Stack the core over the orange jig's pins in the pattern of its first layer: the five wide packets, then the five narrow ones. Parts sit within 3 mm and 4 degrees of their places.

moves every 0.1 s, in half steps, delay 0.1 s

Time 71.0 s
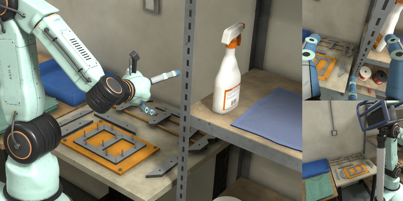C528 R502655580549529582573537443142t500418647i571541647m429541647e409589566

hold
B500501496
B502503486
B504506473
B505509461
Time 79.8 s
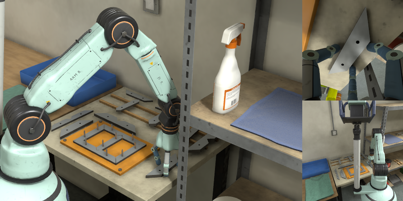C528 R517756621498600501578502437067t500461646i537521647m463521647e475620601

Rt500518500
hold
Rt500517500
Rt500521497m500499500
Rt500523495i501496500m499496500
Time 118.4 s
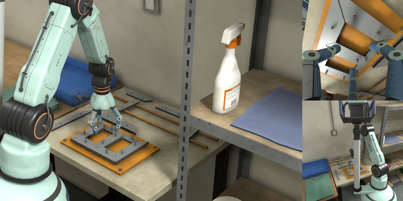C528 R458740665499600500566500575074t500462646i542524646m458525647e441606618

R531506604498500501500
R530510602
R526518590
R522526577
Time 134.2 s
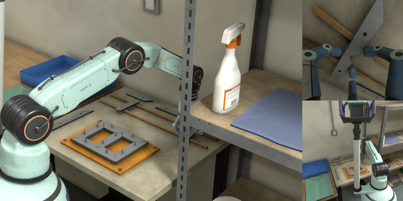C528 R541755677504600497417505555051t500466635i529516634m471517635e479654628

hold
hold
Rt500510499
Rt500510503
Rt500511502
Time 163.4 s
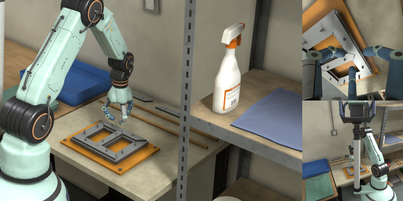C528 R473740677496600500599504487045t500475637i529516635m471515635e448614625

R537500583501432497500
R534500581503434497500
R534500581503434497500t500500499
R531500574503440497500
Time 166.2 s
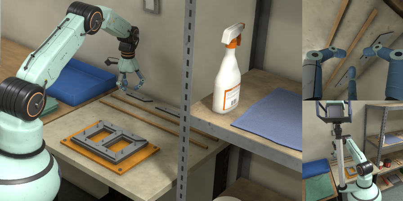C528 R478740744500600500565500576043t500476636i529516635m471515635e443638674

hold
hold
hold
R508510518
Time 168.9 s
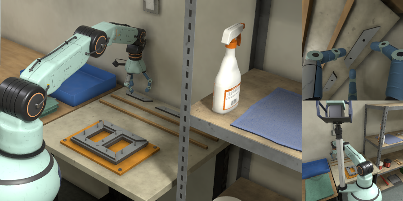C528 R486747757500600500565500576072t500474644i546526645m454526645e445663683

Ri504503501m496502501
Ri504503501m496502501
Rt500499500i504503501m496503501
Ri504502501m496503501
Ri504502501m496503501
Ri504502501m496502501
Ri504502501m496502501
Ri505503500m495502500
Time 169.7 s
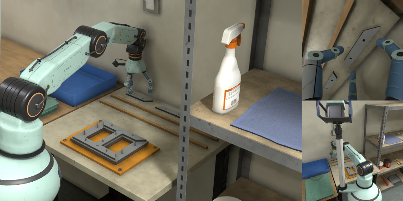C528 R486747757500600500565500576092t500470647i557533648m443533648e445663683

Ri505503500m495503500
Ri505503500m495503500
Ri505503500m495503500
Ri505503499m495503499
Ri505503499m495503499
Ri504503499m496503499
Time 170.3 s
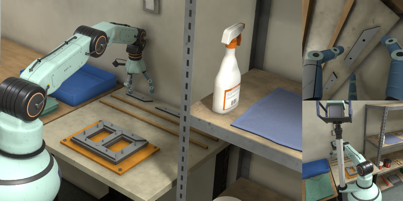C528 R486747757500600500565500576104t500470647i565538648m435538648e445663683

hold
hold
Ri501500500m499500500
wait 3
Rt500501500
hold
hold
R500510500500502500500
R498520501
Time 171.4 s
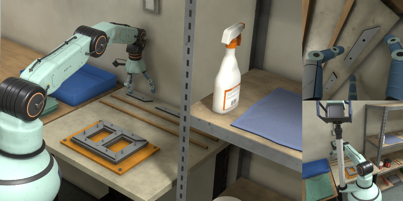C528 R486748757500600500566500576111t500471647i570540647m430540647e445663683

R498526501
R497528499
R499526498
R500520500
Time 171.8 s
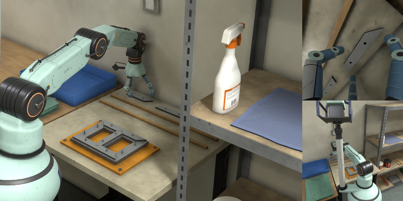C528 R485753757500600500566500575111t500471647i570540647m430540647e445666683

R500512500
R500508500
hold
R500502500
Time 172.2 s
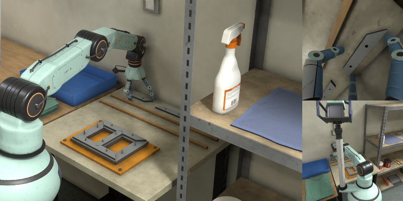C528 R485756757500600500566500575111t500471647i570540647m430540647e445668684

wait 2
Ri496498501m504498501
Ri485492505m515492505
Ri485492504m515492504
Ri485491504m515491504
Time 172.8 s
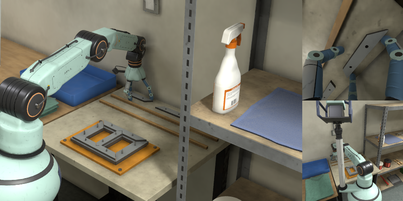C528 R485756757500600500566500575099t500471647i562536649m438536649e445668684

Ri486491503m514491503
Rt500499500i486490502m514491502
Ri486490501m514490501
Ri486490501m514491501
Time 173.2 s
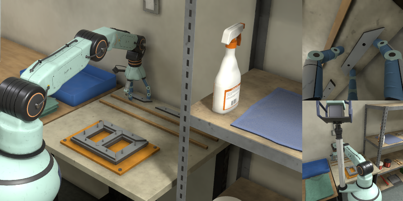C528 R485755757501600501566499575081t500470647i550528652m450529652e445667684

Ri487491500m514491500
Ri489494499
hold
hold
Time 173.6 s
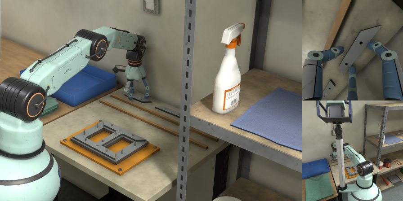C528 R486755757501600501566499575064t500470647i537521652m460523652e445667684

Rm505496500
Rt500493496i497499492m489506497
R498502501497500503500t500496491i493496483m487508494
R501494502t500498489i500500493m490506495
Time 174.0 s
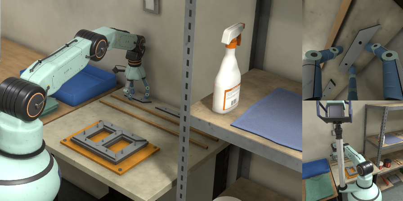C528 R485755757501600500566499575065t500466644i533519647m457525651e445667684

R503486503499500503500t500499495i507504503m500500497
R503486501499500503500t500500498m507496499
Rt500500499m509495499
Rt500500499m510494498
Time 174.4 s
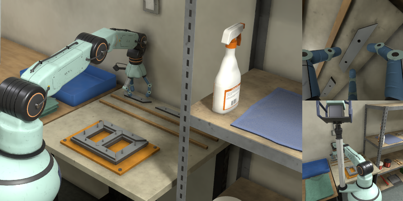C528 R486753757499600499566502575070t500466636i538522646m456525647e445670684

Rm510494494
Rm510494490
Rt500499502m505497494
Rt500495506m504498494
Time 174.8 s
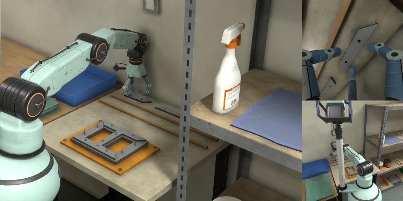C528 R486753757499600499566502575061t500465636i538522647m468518639e445671684

Rt500501504i492495498m505498500
Rt500500501i495497494m502499498
Rt500503495m500500498
Rt500502495i499500495
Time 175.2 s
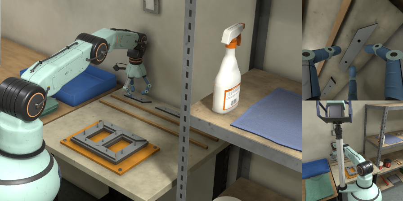C528 R486753757499600499566502575055t500464640i532519643m472517636e445671684

Ri498499494
Ri497498494
Rt500504501i492495498m508495497
Rt500498502i499499498m500500501
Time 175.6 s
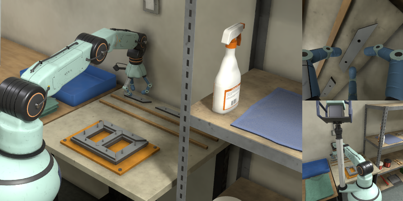C528 R486753757499600499566502575052t500466635i529517636m471517634e445671684

Rt500499499m498501501
R501506504500498500500
R504514507500494500500
R504518505500494500500
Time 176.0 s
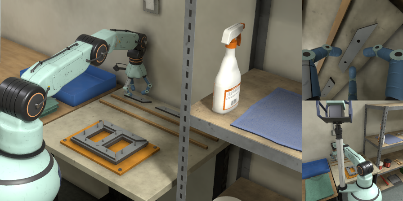C528 R486754758499600498565502576051t500466635i529516635m471517635e445672684

R503518501
R500514500
R500512500
R501506502
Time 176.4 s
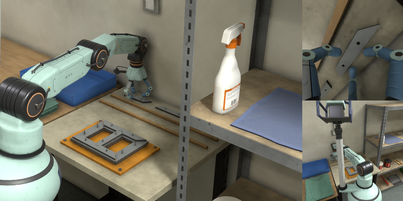C528 R486757758499600498563502577051t500466634i529517635m471517635e445677685

hold
hold
Rt500503502
Rt500510503
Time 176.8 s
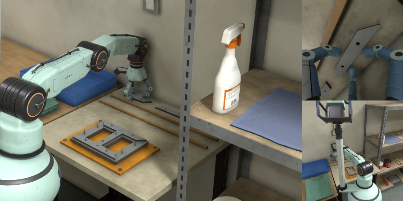C528 R486758758499600499563502577051t500466635i529517635m471517635e445679685

Rt500506506
Rt500514499
Rt500518494
Rt500518493
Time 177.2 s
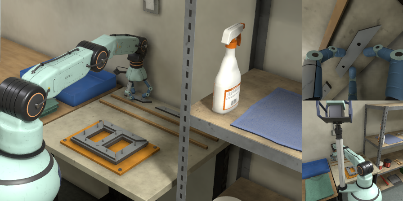C528 R486758758499600499563502577043t500480637i529518635m471518635e445678685

Rt500517492
Rt500517492
Rm500495499
Rt500514492i500493500
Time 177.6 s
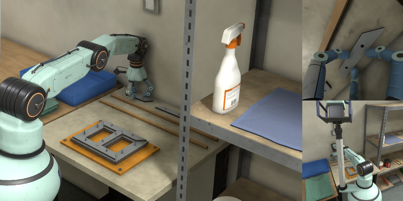C528 R486758758499600499563502577043t500486637i529523635m470523635e445678685

Rm501492499
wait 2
R500500500
R500496500
R500490500
R500482500
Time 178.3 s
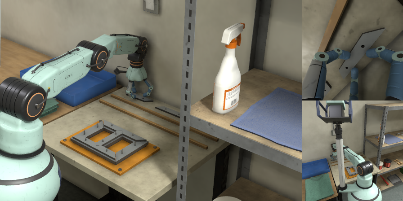C528 R486757758499600499563502577043t500486638i529524636m470523636e445678685

R499472498
R497466499500498500500
R494460489500494500500
R488458477500488500500
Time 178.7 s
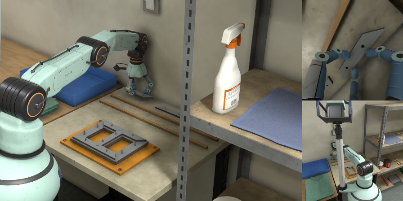C528 R486752758499600499563502578043t500486638i529524636m470523636e445673684

R478458455500476500500
R468464431498466501500
R456466409498456501500
R449474395499448503500
